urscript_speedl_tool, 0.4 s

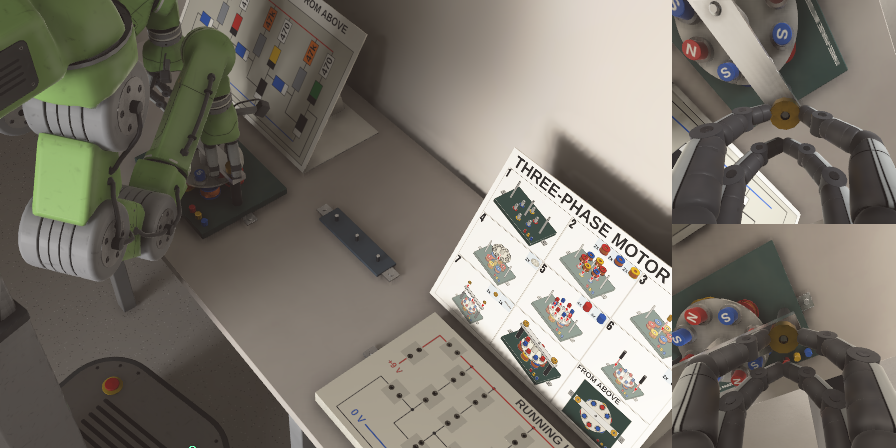R -197 1110 1100, 0 100 0, 25 0 -97, 21, tips 18 -18 146, 18 19 146, -18 4 146, -18 -6 146. L -299 1111 1278, 1 100 0, -100 1 -5, 20, tips 18 19 146, 18 -18 146, -18 -5 146, -18 4 146. Base. Camera 2005, 0 75 66, 100 0 0

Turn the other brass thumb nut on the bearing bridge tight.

speedl(in_tool([0.014, -0.032, 0.001, -0.01, 0.00, 2.01]), a=5) # right
rq_move(243) # right
set_thumb([0.000, 0.000, 0.000]) # right
set_index([0.000, 0.000, 0.000]) # right
set_middle([0.000, 0.000, 0.000]) # right
set_ring([0.000, 0.000, 0.000]) # right
speedl(in_tool([0.011, -0.030, 0.003, -0.01, 0.01, 1.87]), a=5) # left
rq_move(243) # left
set_thumb([0.000, 0.000, 0.000]) # left
set_index([0.000, 0.000, 0.000]) # left
set_middle([0.000, 0.000, 0.000]) # left
set_ring([0.000, 0.000, 0.000]) # left
set_base([0.000, 0.000, 0.000])
